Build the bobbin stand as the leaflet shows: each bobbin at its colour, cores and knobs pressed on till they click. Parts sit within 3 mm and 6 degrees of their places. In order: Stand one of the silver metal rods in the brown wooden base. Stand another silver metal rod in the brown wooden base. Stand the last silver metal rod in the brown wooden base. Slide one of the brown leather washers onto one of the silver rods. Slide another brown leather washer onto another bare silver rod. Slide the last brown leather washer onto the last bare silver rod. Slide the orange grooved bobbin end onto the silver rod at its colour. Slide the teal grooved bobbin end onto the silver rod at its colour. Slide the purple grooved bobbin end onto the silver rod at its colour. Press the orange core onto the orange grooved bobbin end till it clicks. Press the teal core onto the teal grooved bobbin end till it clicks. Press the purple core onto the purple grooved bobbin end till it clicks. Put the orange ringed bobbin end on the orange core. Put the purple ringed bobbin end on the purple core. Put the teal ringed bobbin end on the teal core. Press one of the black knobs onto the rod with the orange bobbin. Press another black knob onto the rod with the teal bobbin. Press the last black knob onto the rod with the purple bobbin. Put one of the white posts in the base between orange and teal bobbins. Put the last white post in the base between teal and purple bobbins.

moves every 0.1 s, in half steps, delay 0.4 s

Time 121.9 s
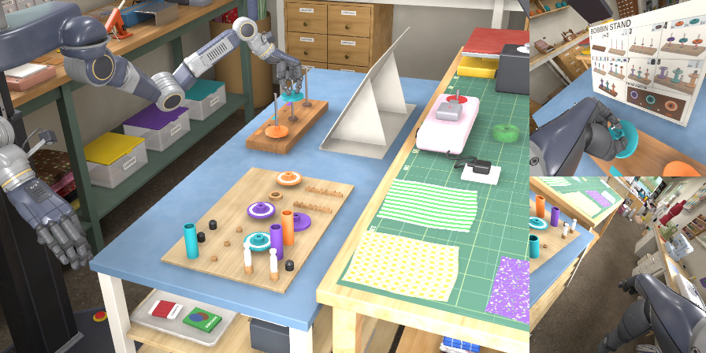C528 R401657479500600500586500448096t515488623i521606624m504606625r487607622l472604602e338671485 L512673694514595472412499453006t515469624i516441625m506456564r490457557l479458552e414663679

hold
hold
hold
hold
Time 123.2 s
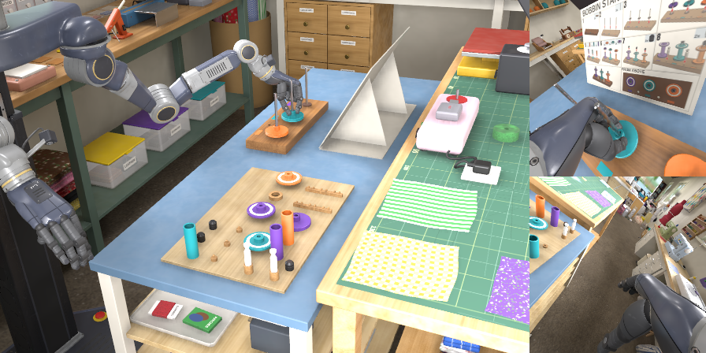C528 R401657479500600500586500448096t515488623i521606624m504606625r487607622l472604602e338671485 L512685694515595473412500453006t515469624i516441625m506456565r490458558l478459553e412667676

Lt500503500i500498500
Lt500504500i500496500
Lt500506500i500492500m500500502r500500502l501501502
Lt500504500m500501505l501502503
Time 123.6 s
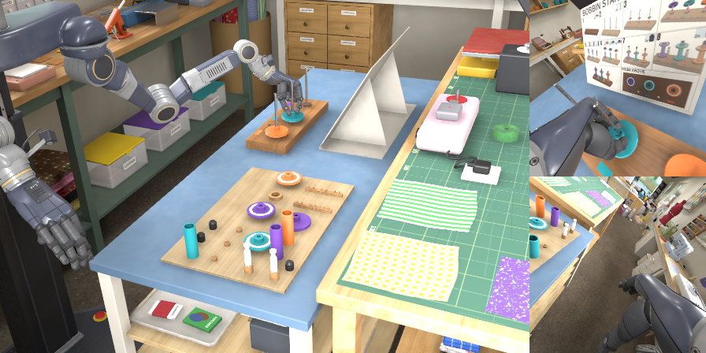C528 R401657479500600500586500448096t515488623i521606624m504606625r487607622l472604602e338671485 L512684694515595473412500453007t515470624i516440626m506456564r490458558l478459552e412667676

Li499495500m500501504r500503504l500500503
Lm500502505r500503504l500501504
Lm500501504r500502504l500501504
hold
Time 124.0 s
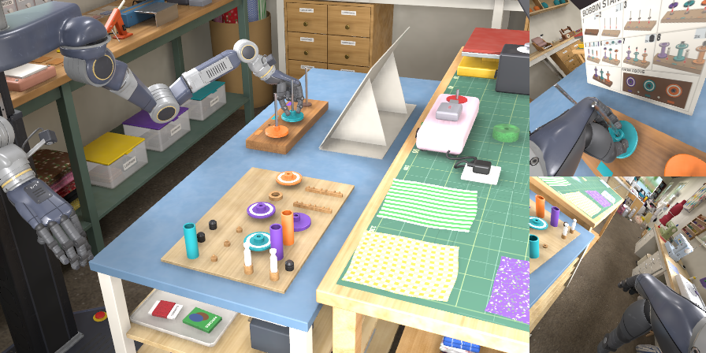C528 R401657479500600500586500448096t515488623i521606624m504606625r487607622l472604602e338671485 L512684694515595473412500453016t515475624i516433626m506456566r490458559l479460554e412667676

Lm500500502r500500502
L498486500m500499502l501500501
L498464500r500499502
L498436500
